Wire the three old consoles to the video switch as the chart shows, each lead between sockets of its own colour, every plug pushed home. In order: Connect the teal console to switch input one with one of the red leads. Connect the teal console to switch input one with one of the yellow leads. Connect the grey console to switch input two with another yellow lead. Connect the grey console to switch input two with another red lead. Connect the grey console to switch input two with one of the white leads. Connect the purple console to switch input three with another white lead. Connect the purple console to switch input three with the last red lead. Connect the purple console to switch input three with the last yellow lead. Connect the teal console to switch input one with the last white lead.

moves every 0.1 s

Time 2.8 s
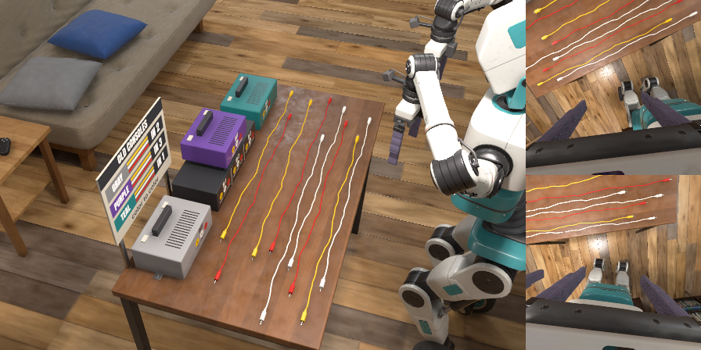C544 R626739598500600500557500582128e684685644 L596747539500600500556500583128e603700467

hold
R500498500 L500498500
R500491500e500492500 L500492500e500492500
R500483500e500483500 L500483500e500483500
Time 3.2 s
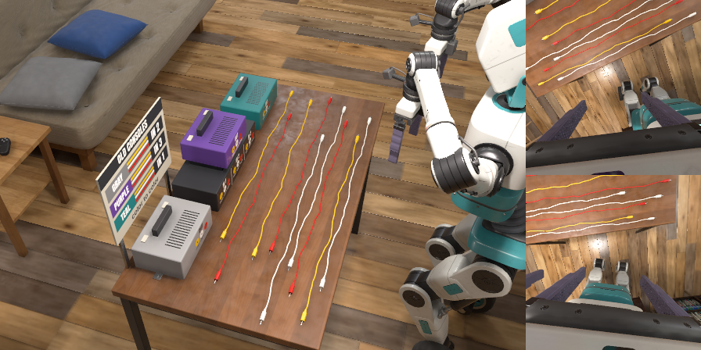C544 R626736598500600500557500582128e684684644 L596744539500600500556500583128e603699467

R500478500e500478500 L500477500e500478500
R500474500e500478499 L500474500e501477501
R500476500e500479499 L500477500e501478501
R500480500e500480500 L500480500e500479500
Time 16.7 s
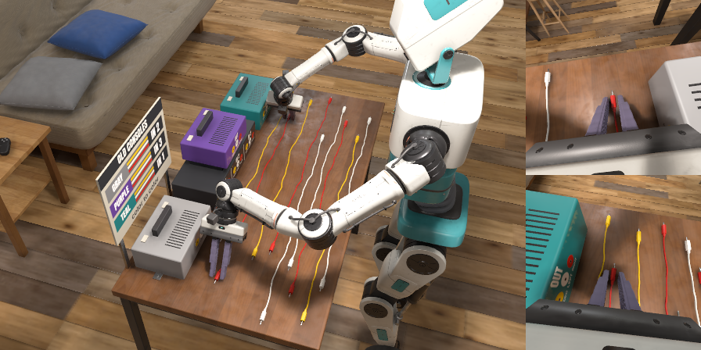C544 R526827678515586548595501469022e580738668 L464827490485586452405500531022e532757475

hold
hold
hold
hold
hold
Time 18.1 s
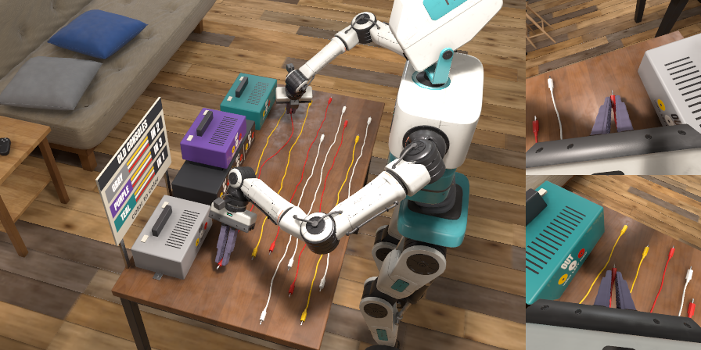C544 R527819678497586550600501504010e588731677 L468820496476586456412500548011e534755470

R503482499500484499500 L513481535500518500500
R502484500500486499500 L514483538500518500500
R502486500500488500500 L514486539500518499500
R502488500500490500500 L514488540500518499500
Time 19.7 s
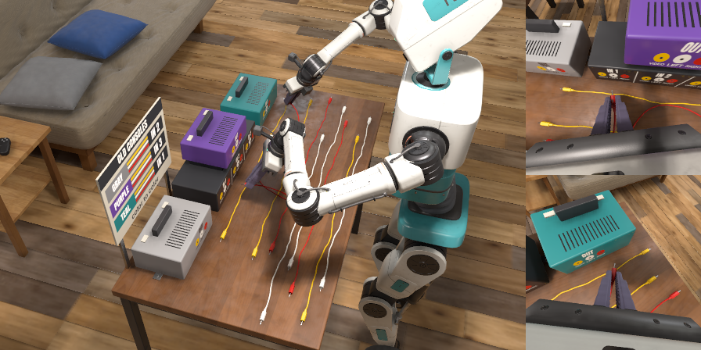C544 R524810680471587541582500558010e603723687 L487809567450586502505501600011e526752491

R489512504500482501500 L494513517501512500500
R491512503500481501500 L493511510501511500500
R493510503500481500500 L493510506500510500500
R493508502500482500500 L493509504500509500500
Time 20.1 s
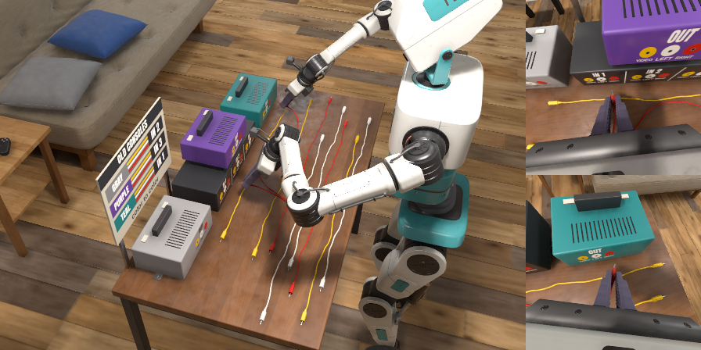C544 R520815681461586531562500578010e608725689 L484815572451586511522500598011e526753491

R494507502500482500500 L494508503500509500500
R495506502500482500500 L495506501500506500500
R496505503500483500500 L496504501500503500500
R496503501499487500500 L496503502
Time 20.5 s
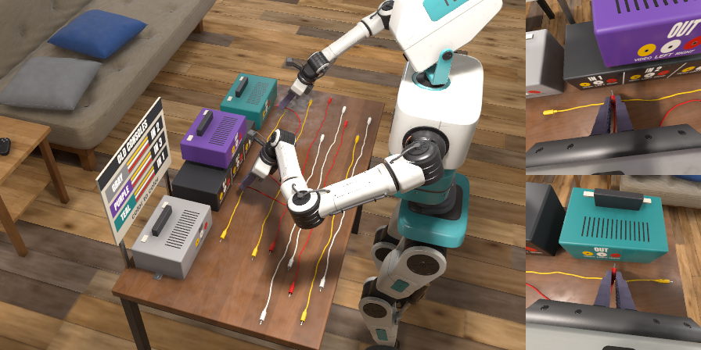C544 R517818682453586518536500593010e612725691 L481817574452586515532500595011e526753489

R497502501500492500500 L497503501500501500500
R498501501500496500500
hold
hold
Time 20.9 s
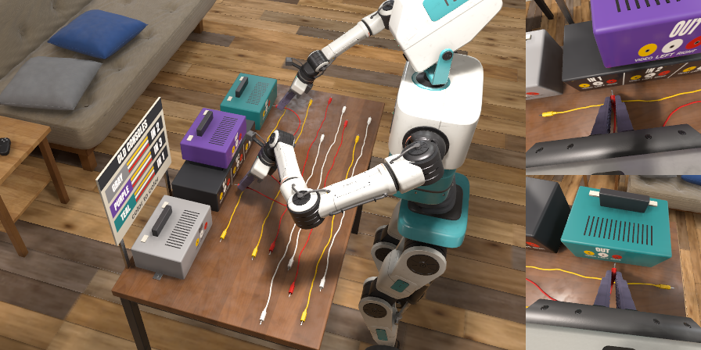C544 R517818683452586516531500595011e613725691 L481818574452586516532500595011e526753489

hold
hold
hold
R501500499
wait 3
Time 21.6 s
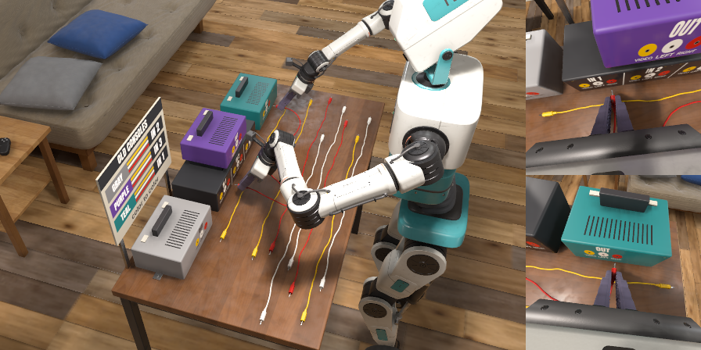C544 R517818682452586516531500595011e613725691 L481818574452586516532500595011e526753489

R495498503 L493497504
R490495505 L486495507
R489496505e492495497 L487496506
R491498503 L490499503
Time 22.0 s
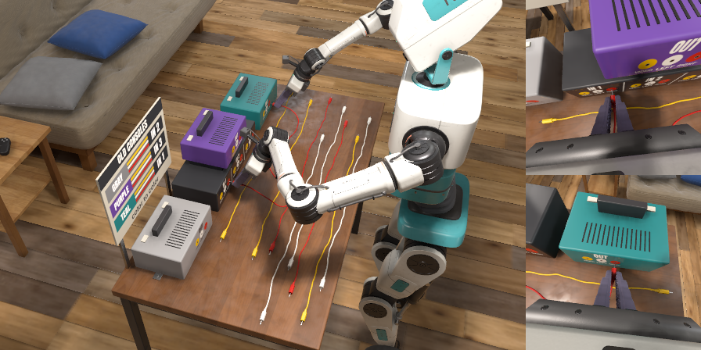C544 R513817684452587516531500595011e611724690 L476817576453587516532500595011e525752492

R492498502 L491499502
R490498503 L490497503
R486498504 L486495505
R485497504 L484495506
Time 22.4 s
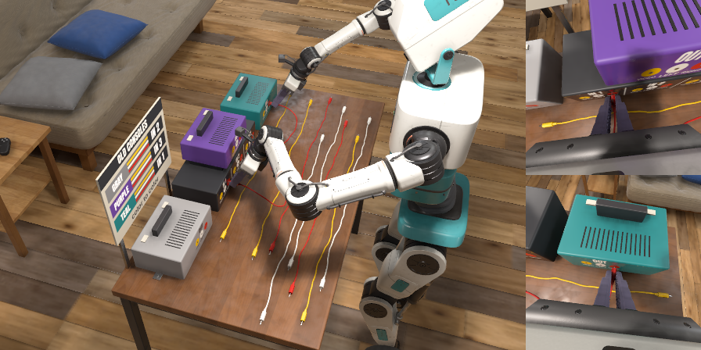C544 R511817685454588515532500595011e608724689 L474817577455588515532501595011e525751495

R486497504 L486495505
L489495504502500504500
R496498501 L496496502
R500499499 L501498500
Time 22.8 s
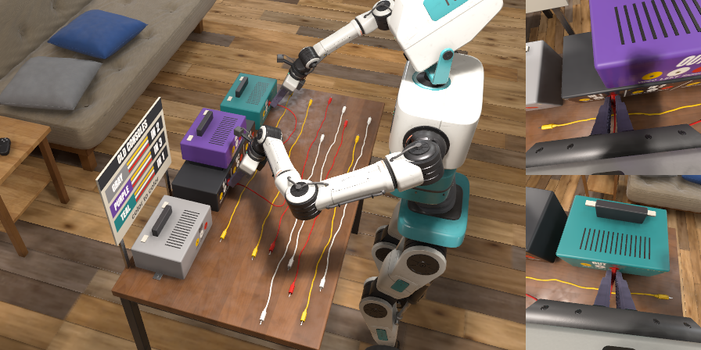C544 R510817685454587516532500595011e607724688 L473817577453587515532500595011e525751495

R501499499 L502498500
hold
hold
R500499499 L496496502
L492495503
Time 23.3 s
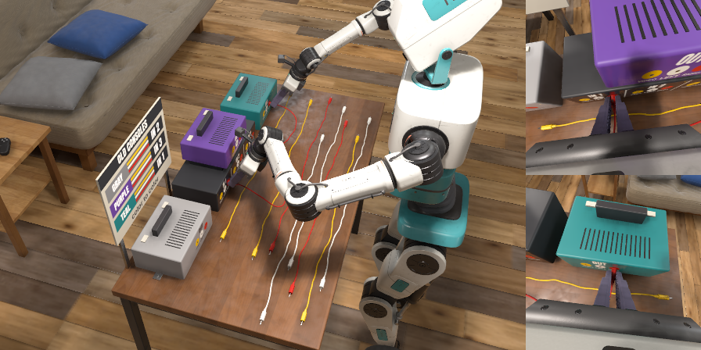C544 R510817685453587516532500595011e607724689 L473817577453587515532500595011e525751495

L494496502
R501499499500500501511 L498498501501500502511
hold
R501499499
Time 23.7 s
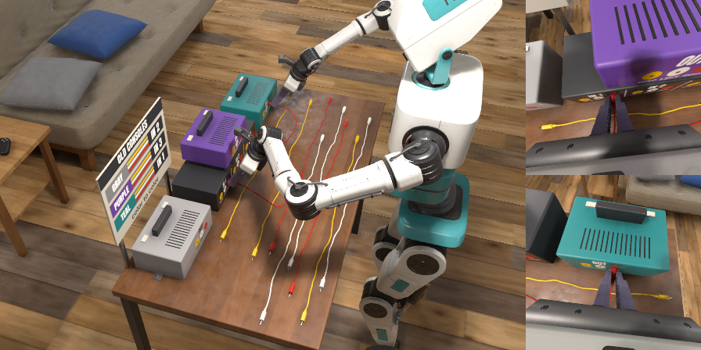C544 R510817685452586516532500595021e608725689 L473817577453587515532501595011e525751495

hold
hold
L499500499
L500499499
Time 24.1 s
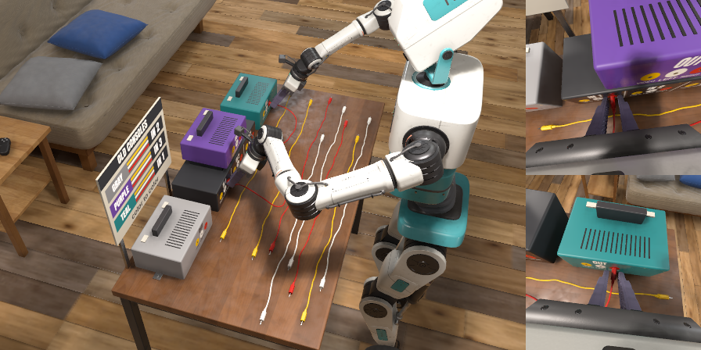C544 R510817685452586516532500595022e608724689 L472817578453587516532500595022e525751495

R503497499500502500500 L504496497
R506492499500505500500 L508493495500499501500e502502493
R509488499500510499500 L511490492500494500500
R513487499500515499500 L512488489500489500500
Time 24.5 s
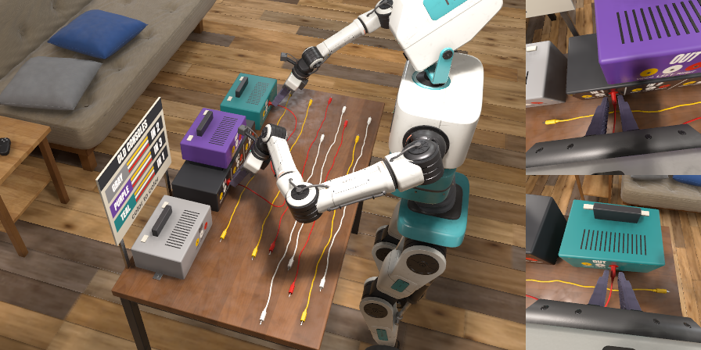C544 R513814685454586520539500592022e609723689 L475814575452586514528500596022e525751493

R517487502500517500500 L511486482500485500500
R520486505500518500500 L513487475500483500500
R521489506500517500500 L513489471500482500500
R520493507500516500500 L511492468500481499500
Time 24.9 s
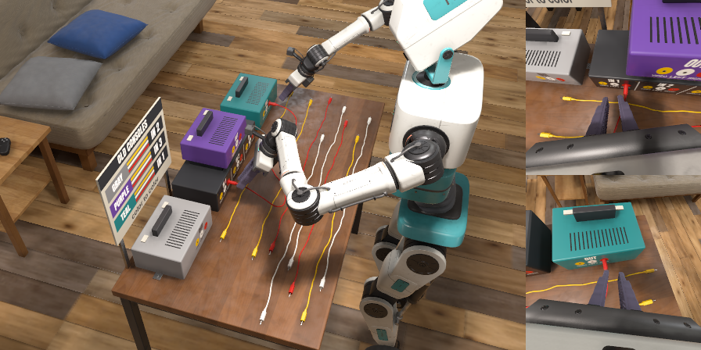C544 R521808686460586531562500579022e613721691 L481808565449586502504500600022e526750489

R519495509500515500500 L509496467499481499500
R518497509500514499500 L508498466499482500500
R518499510500514499500 L508499466500482500500
R518500510500514500500 L507500466500481499500e502497488
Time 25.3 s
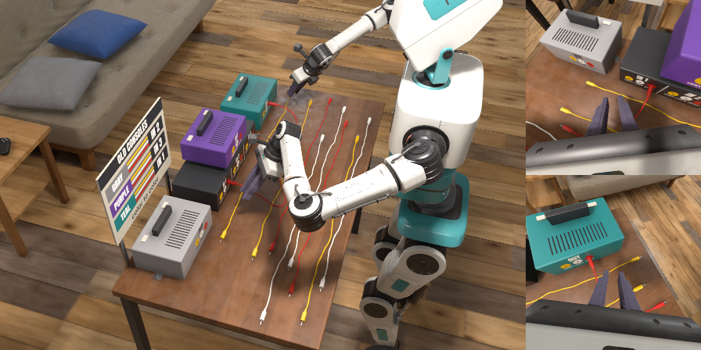C544 R529806690468586539578500563022e615721691 L484806550451586488476499597022e527750484

R517502511500514500500e502498501 L507502466499481499500e501494489
R517504511500514500500 L506504466499481500500e502495488
R516505510500514500500 L506505466500482500500e502492487
R517506510500514499500 L506506466500482500500e502492487
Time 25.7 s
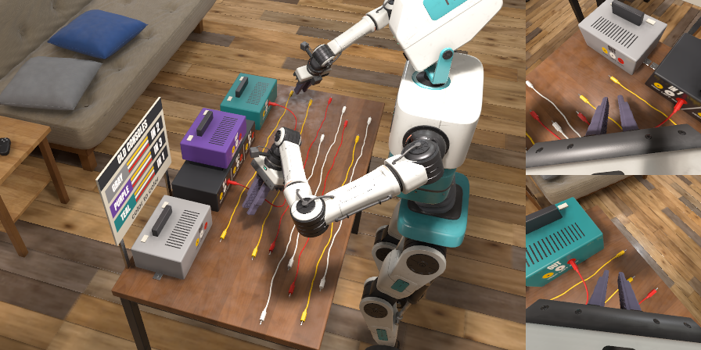C544 R536807694476586544588501547022e616721692 L487808537456586476452500588022e528748478

R516507510500515499500 L506507467500481499500
R515509510500516500500 L507508468500481499500e504498489
R514509509500517500500 L507509471500482500500e503495490
R513510508500517500500 L506510474499482500500
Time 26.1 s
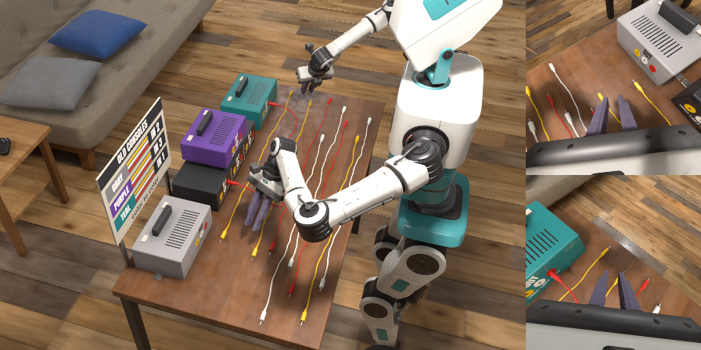C544 R544811699489586549598500522022e615723691 L490811521465586464427499568022e529746473

R510510506500518500500 L505510480500482499500
R508510504500519499500 L505510484500482500500e500501501
R506509502500518499500 L505509489500483500500e497497505
R504507501500518500500 L504507494500484500500e496498507
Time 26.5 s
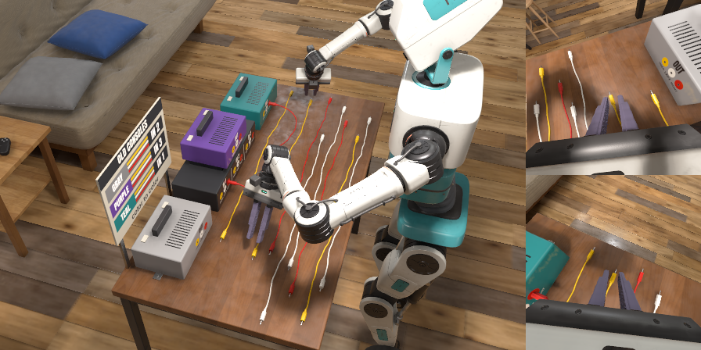C544 R547816701504587550600500494022e609725689 L492816514477587456411500546022e529746473

R503505501500517500500 L503505498500486500500e495497509
R501503500500515500500 L502503499500488500500e495494508
R501502499500509500500 L501502499500493500500
L500501500
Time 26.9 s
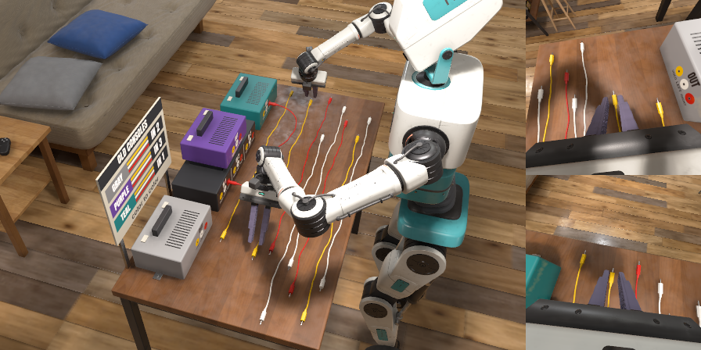C544 R548817701514587548596500472022e604727687 L493817513485586452404500530022e528745476

hold
hold
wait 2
R499499501
hold
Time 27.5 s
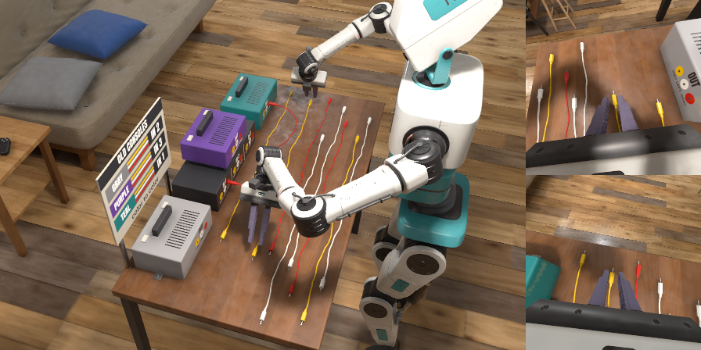C544 R548817701514587548596500473022e604727687 L493817513485586452405500530022e528745476

R499500501
hold
hold
R500507500 L499506498
R500514499 L497514496
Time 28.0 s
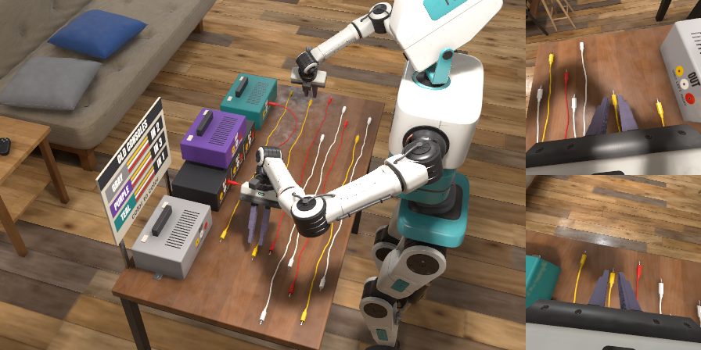C544 R548818701514587548596500473022e604727687 L493818513485586452405500530022e528745476

R500519499 L497519496
R500520499500499501500 L498520497
R500516500 L500516499
R500510500 L500510500501500500500
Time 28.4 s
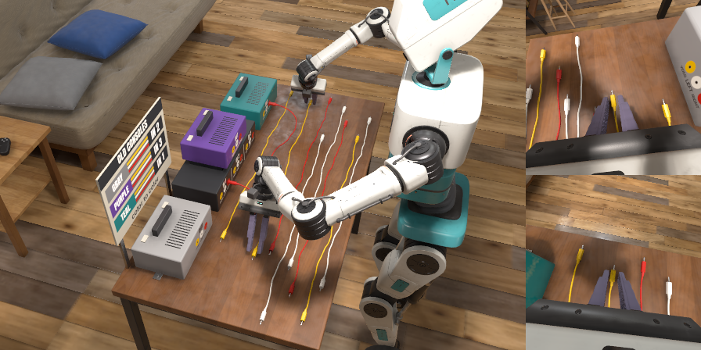C544 R548826701513587548596500473022e602731686 L492826511485586452405500530022e528748476

R500504500
hold
hold
R500501500500500500478 L500500500500500500478
hold
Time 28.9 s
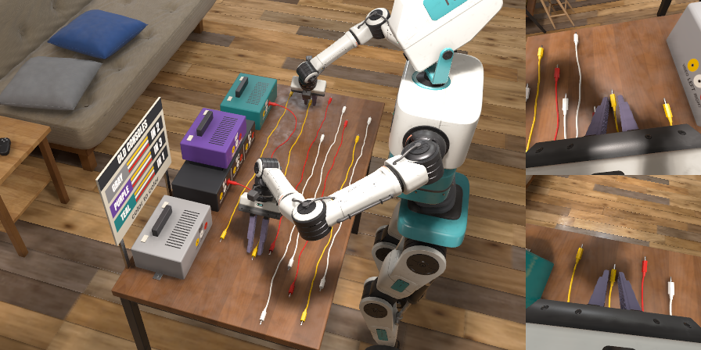C544 R548827701513587548596501473022e602731686 L492827511485587453405500530022e528748476

hold
hold
hold
hold
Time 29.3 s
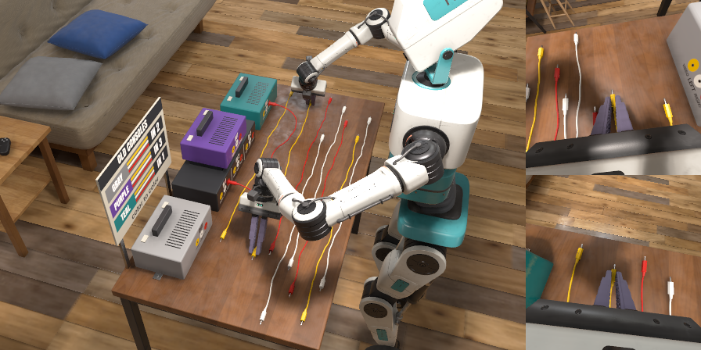C544 R548827701513587548596500473011e602731686 L492827511485587453405500530011e529748476

hold
hold
R499496500500496500500 L499495501500505500500
R498490499500490500500 L498489503500510500500
R496482495500486500500 L497482507500514500500
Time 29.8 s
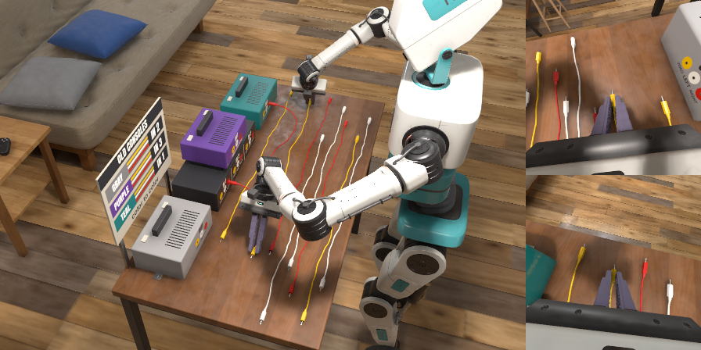C544 R548826701511587549598500478011e604730687 L491826512483587453406500535011e529747475

R493477491500484500500 L496477511500517500500
R490476486500482499500 L496476516499519500500
R489477482500482499500 L497477521499519500500
R487479479500482500500e503488501 L498480525500519500500
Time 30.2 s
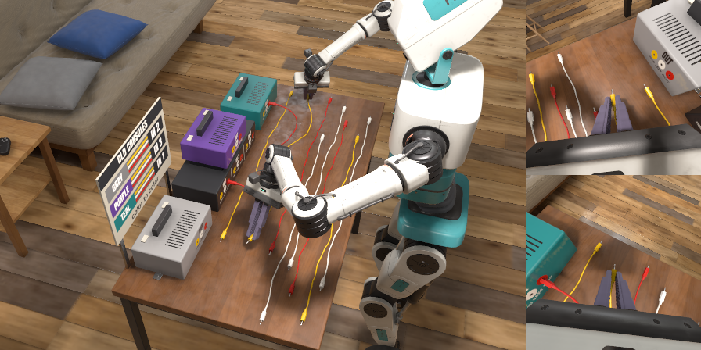C544 R544815695497587550600500507010e608725689 L490815519469586460421500561011e528742474

R486482476500482500500e499488499 L498482527500519500500
R485485474500481500500 L498484528500519500500
R484486474500481500500 L498486529500519500500
R483488474500481500500 L497487530500519500500
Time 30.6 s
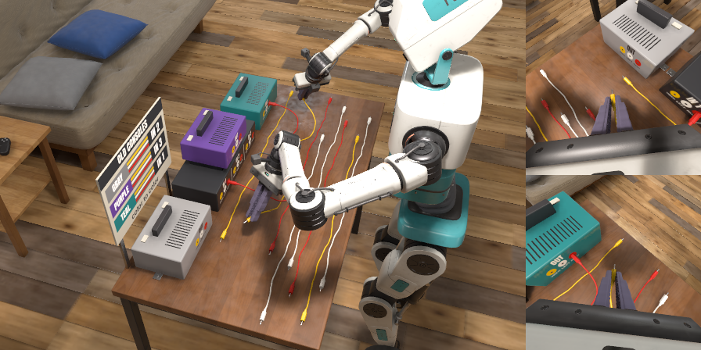C544 R537808684482586547594500535010e608721689 L489807531459586471442500581011e526739477

R482491473500481500500 L497491530500519500500
R480495473500482500500 L495495531500519500500
R479498474500482500500 L493498531500519500500
R478503477499481500500 L491503530500519501500
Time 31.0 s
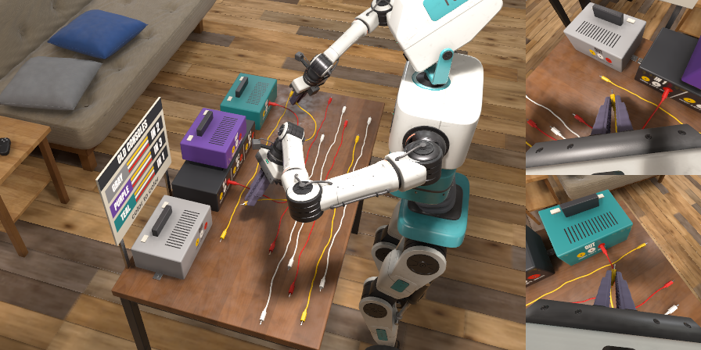C544 R528805672470586541580499560010e604720687 L487805545453586483468501595011e524737482

R477508480499481500500 L489508528501519501500
R477512486500482501500 L487512523501519500500
R479515492500482501500 L486515518500520500500
R483516497500482500500 L487516512500519500500
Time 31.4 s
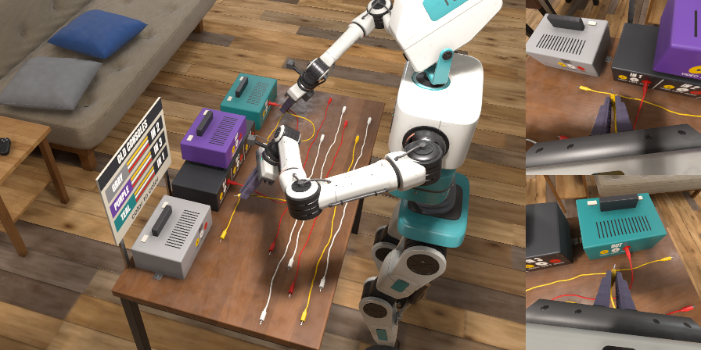C544 R519809666461586532563500578010e601722686 L482809554450586496493500600011e524738483

R486515501500482500500e502502501 L488515508501519500500
R489512502500482501500 L490512505501519500500
R491509502500483501500 L491510502500518501500
R494506503500489500500 L493506502500512501500
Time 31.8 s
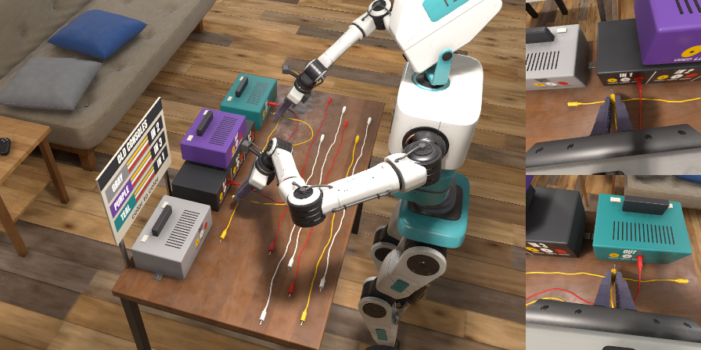C544 R513816667453586519536500593010e603723687 L477815558451586513525500597011e525739478

R496504502500495500500 L495504502500506500500
R498502501500498500500
R499501500
L500500500500500500500
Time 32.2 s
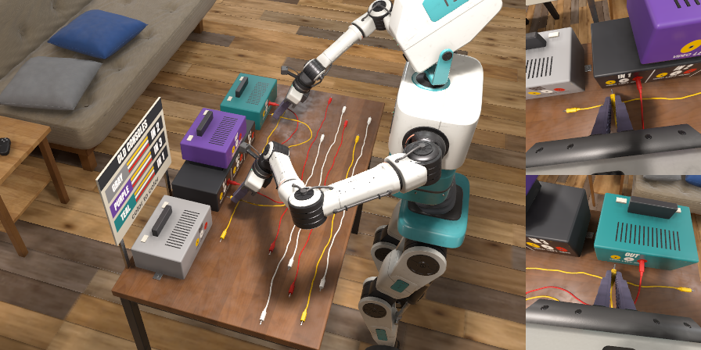C544 R512817667452586516531500595010e603723687 L476817558451586515531500595011e526739477

hold
R499500501 L499500500
R494500502 L493501501
R488500503 L487501503
R487500503 L488501504
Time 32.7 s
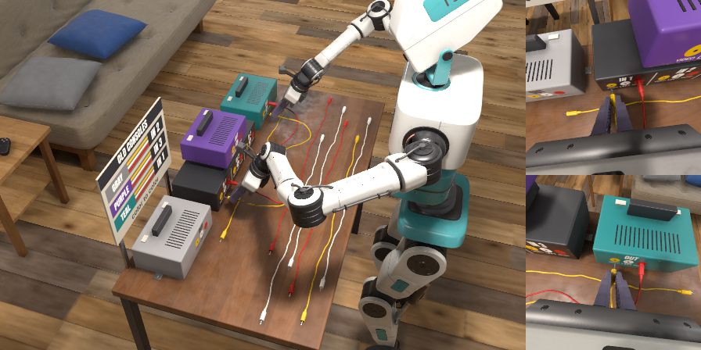C544 R509817668452586516532500595010e601723686 L473817559452586515531501595011e525739479

R490499503 L491500503
R492498503 L492498503
R490497503 L490497504
R486496504 L486497504
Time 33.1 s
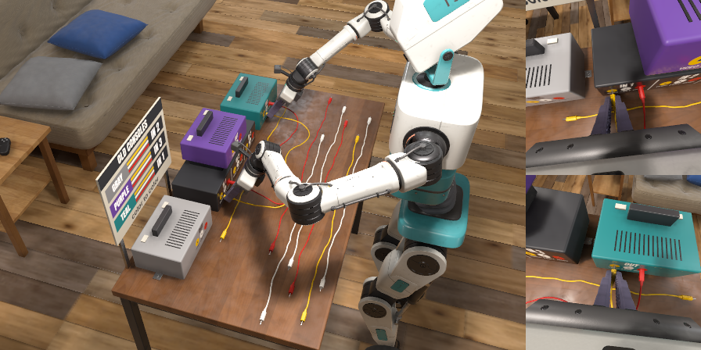C544 R506817669453587516531500595011e598724684 L470817560452587515531501595011e524739481

R485496505 L484497505
R486497505 L486497505
R488497504 L490498503
R496498501 L496498501
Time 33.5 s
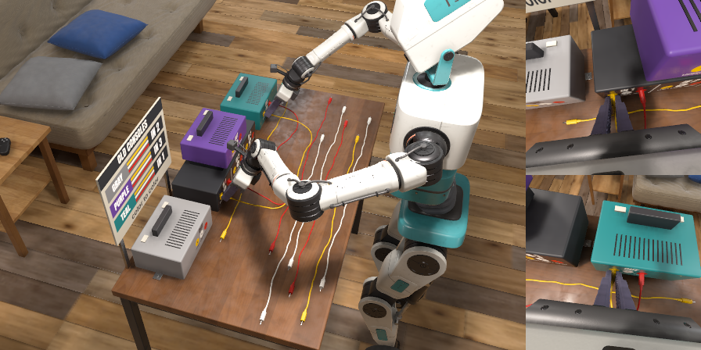C544 R504817670454588516532499595011e597724683 L468817561453587514531501595011e524739483

R501499500 L501500500
L502500500
R501499499
hold
hold
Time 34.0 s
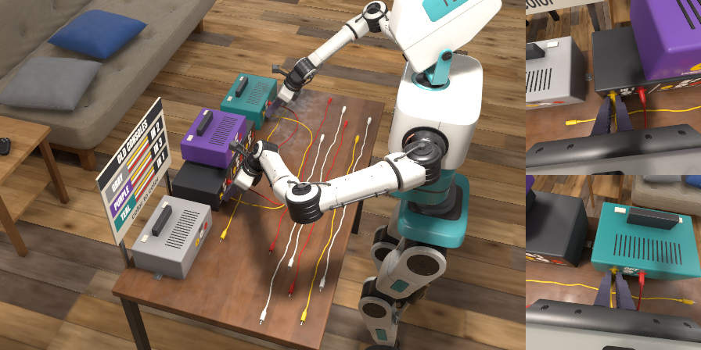C544 R504817670452586516532500595011e598724684 L468817561451586515531501595011e524739482

hold
R501499500500500500511 L501500500500500500511
hold
hold
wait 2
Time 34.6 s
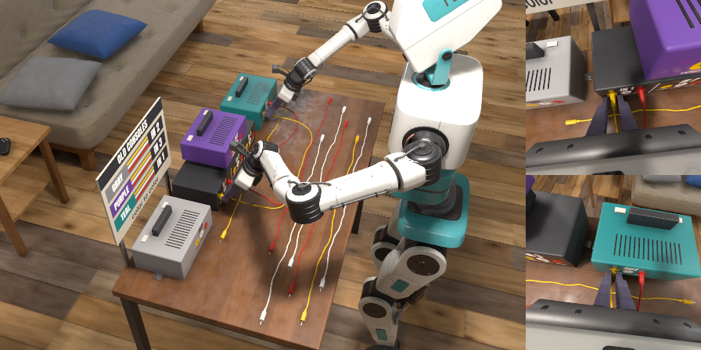C544 R504817670452586516532500595011e598724684 L468817561451586515531501595022e524739482

hold
hold
hold
R501500500 L500499499
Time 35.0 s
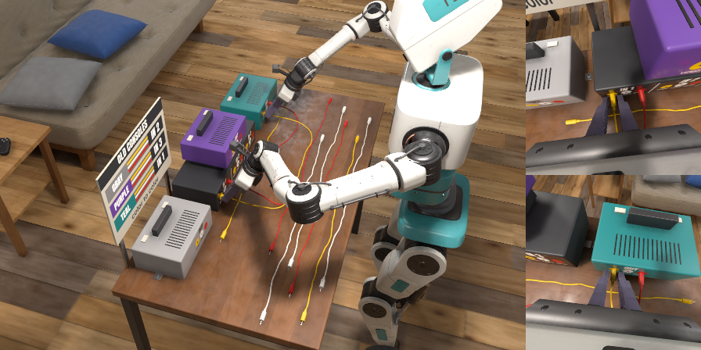C544 R504817669452586516532500595022e598724684 L468817561451586515531501595022e524739482

R503497499 L503497498500498500500
R506494499500501500500 L506493498500494500500
R510491501500506500500 L508490496500489500500
R513489502500511500500 L510489495500485500500
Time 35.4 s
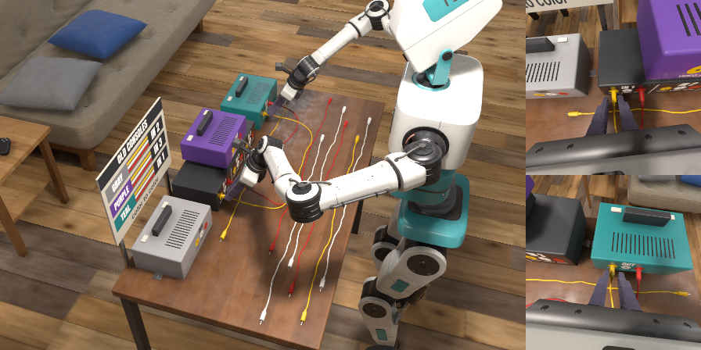C544 R508813669453586519537500593022e600723685 L471813559450586509519500598022e524739482

R516486506500515500500 L511487490500482500500
R519486511499517500500 L512486487500482500500
R521488517499518500500e509492504 L510488484500482500500
R521491522500518499500 L508491483500483499500
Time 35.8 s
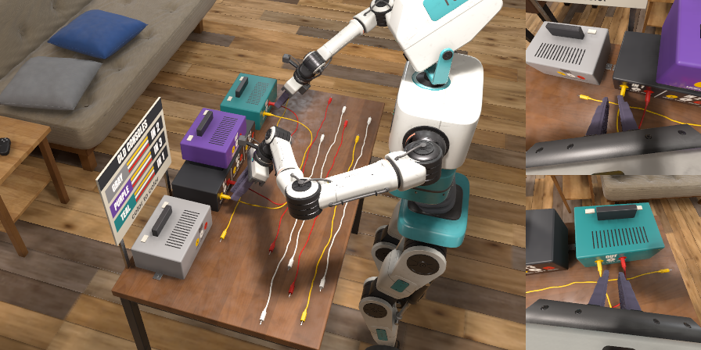C544 R515808674458586528557501582022e604720687 L475808554449586497495500600022e524737483

R519494525500518499500 L506494482500485499500
R517497526500519500500 L503497481500486500500
R515498529500519500500 L500498482500486500500
R514500529500518500500 L499500482500486500500
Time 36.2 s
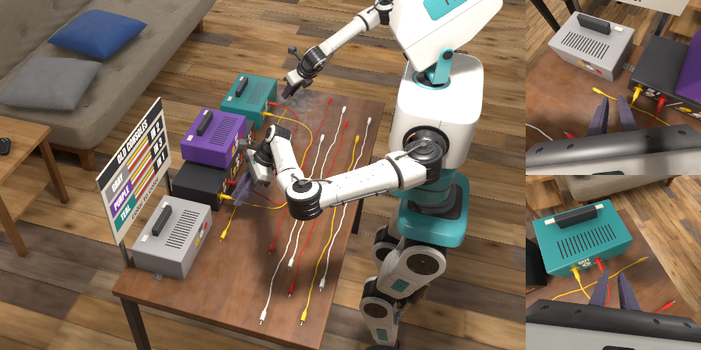C544 R524806687470587540580501560022e607719689 L477806545451586485470499595022e524737482

R513502530500518499500 L498503482500486500500
R512504531500519499500 L498504482500486499500
R510505530500519500500 L496505483500486499500
R508507530500518500500 L495507484499486500500
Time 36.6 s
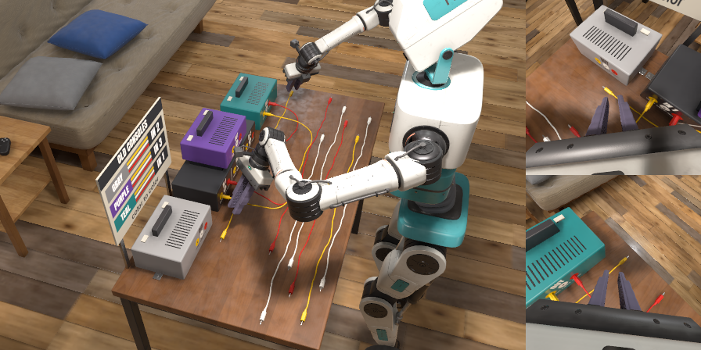C544 R529808700482587546594500535022e608721689 L475808537456587475450500587022e524738482

R507508529500518500500 L494509486499485500500
R505509528501519500500 L493509487500483500500
R502509524501519500500 L492509489501482500500
R501510520500518500500 L492510491500482500500
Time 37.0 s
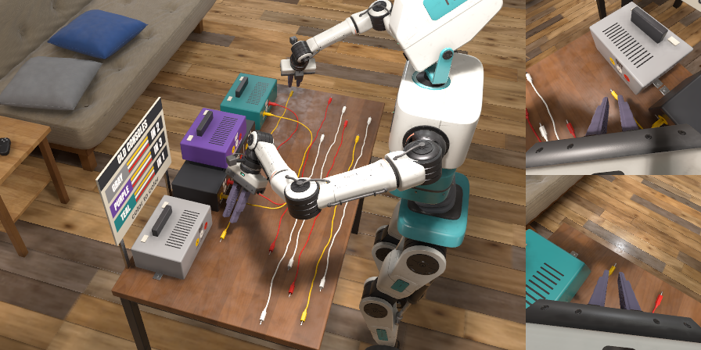C544 R531812712497587550600500507022e603724687 L472812532465587465429500571022e523740486

R499510516500517500500 L493510495500482500500
R498509512500516500500e478507488 L494509497500482500500
R496507507500515500500e480507487 L494507498500482500500
R496505504500514500500e481509487 L495506499500482501500
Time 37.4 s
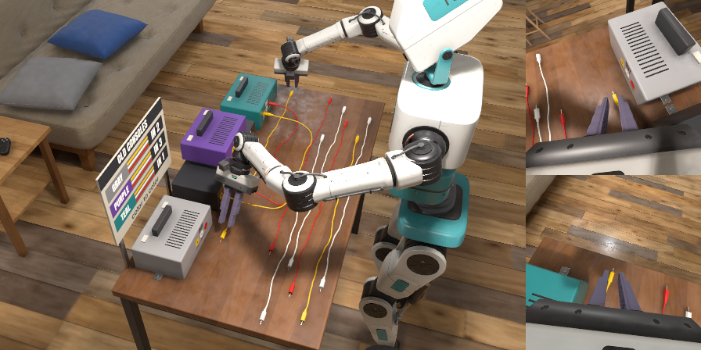C544 R530816717509587548598500482022e594727682 L469816530476587456412500548022e523743495

R497504502500513500500e482507487 L497504501500483501500
R498503501501512500500 L498503501500485500500
R499502500501507500500 L499502500500491500500
hold
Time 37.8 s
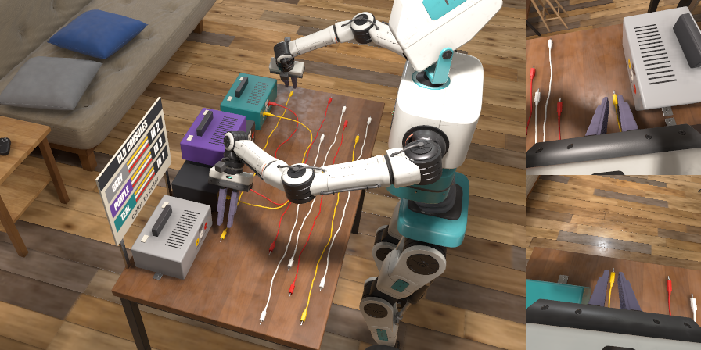C544 R529817717516587547595499468022e587730677 L468818531484587452405500531022e523744503

hold
hold
hold
R500507501 L497506498
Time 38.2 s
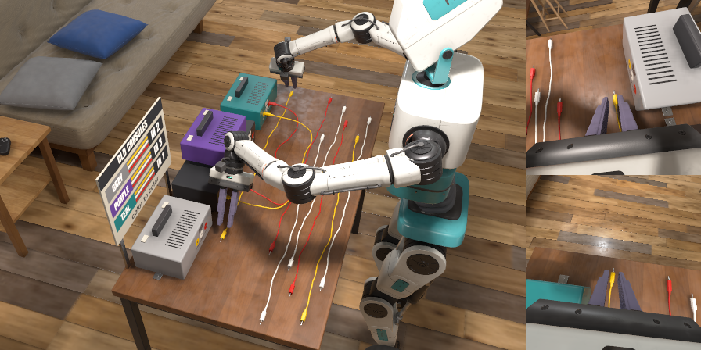C544 R529817717516587547595500469022e587730677 L468818531484587453405500532022e523744503

R500514501 L496513496
R500519500500499501500 L496519497
R500520500 L497520498
R501516501 L499516499
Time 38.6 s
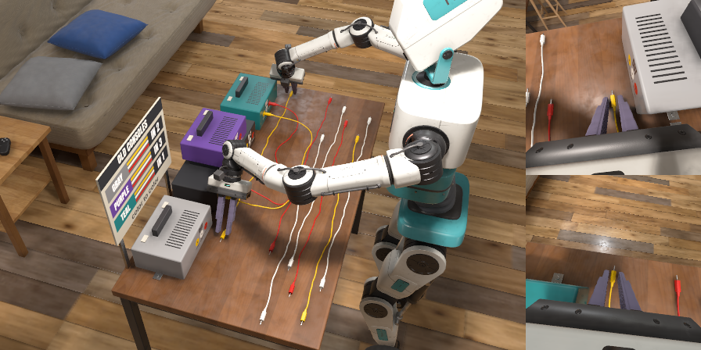C544 R529824717515587547595501469022e587734676 L467825529484587452405500532022e523747505

R500511500 L500510500
hold
hold
R500500500500500500478 L500500500500500500478
hold
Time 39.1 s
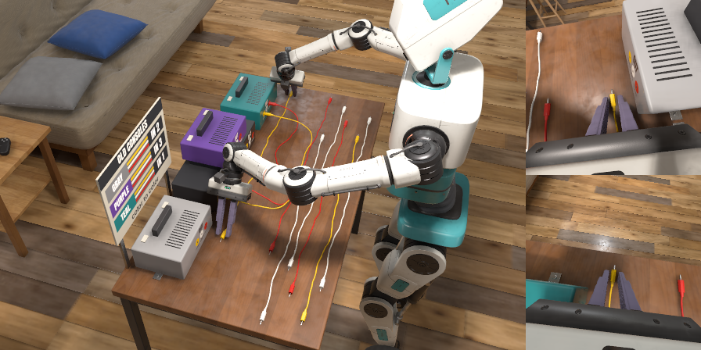C544 R529827717515587548595501469022e586736675 L467827529484586452405500532022e524748506

hold
hold
hold
hold
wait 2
